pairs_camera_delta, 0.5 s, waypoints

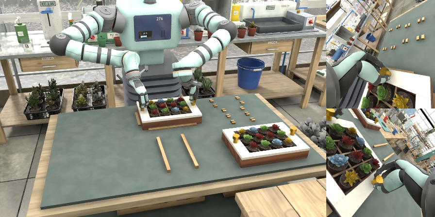R -91 -16 1281, 1 87 49, 43 44 -79, 14, tips 10 26 104, 24 49 104, 4 54 105. L 135 -41 1323, 1 87 49, -47 44 -77, 16, tips 15 -22 104, 18 -53 105, 3 -49 104. Base. Camera 699, 0 -87 -49

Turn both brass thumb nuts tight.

R: position x=+1 y=+3 z=-1 rotation rx=+0.1 ry=+31.9 rz=+18.6 grip=-13 thumb thumb_x=+9 thumb_y=+30 thumb_z=-14 index index_x=-8 index_y=-17 index_z=-7 middle middle_x=+0 middle_y=-13 middle_z=-5 | L: position x=+1 y=+2 z=+2 rotation rx=+0.2 ry=+32.6 rz=+18.6 grip=-15 thumb thumb_x=+0 thumb_y=-32 thumb_z=-14 index index_x=-1 index_y=+23 index_z=-11 middle middle_x=+1 middle_y=+8 middle_z=-3 | base forward=-1 left=+1 turn_left=+0.0
